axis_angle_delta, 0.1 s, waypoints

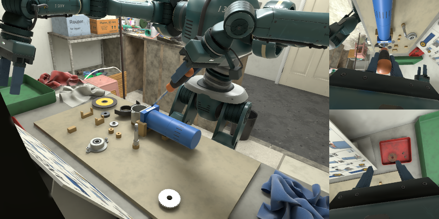R 693 -242 187, 34 0 -94, 0 -100 0, 64. L 385 89 229, 0 -62 -79, 97 -20 16, 29. Base. Camera 875 405 438, -71 -52 -47, -62 78 7

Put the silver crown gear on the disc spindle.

right position: -1.1 1.9 2.0; rotation: 0.05 1.00 0.01 1.5
left position: 0.0 0.0 0.0; rotation: 0.32 -0.49 0.81 0.2; gripper: 0.0
base: 0.0 0.0 0.0
